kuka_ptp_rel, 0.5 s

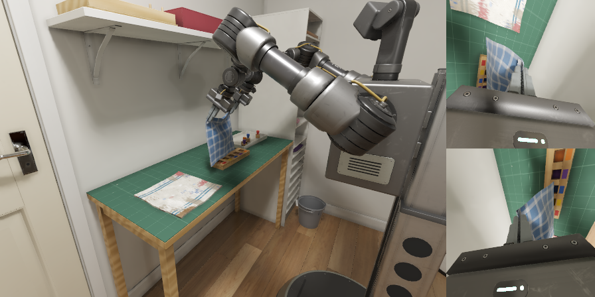R joints 121 17 -113 88 -63 1 65, 676 -127 1063, 53 7 -84, -83 -13 -54, 2. L joints 124 5 -114 89 -71 1 91, 644 80 1064, 55 9 -83, 82 12 55, 3. Torso joints 662. Base. Camera 31 802 1263, 56 -75 -34, -80 -60 0

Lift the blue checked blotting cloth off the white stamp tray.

R: PTP_REL {A1 -2.89, A2 -7.48, A3 -1.29, A4 -18.55, A5 9.60, A6 10.39, A7 -21.03}
R: GRIP(0.8)
L: PTP_REL {A1 5.45, A2 -2.90, A3 -8.22, A4 0.04, A5 -1.22, A6 5.51, A7 14.45}
L: GRIP(5.6)
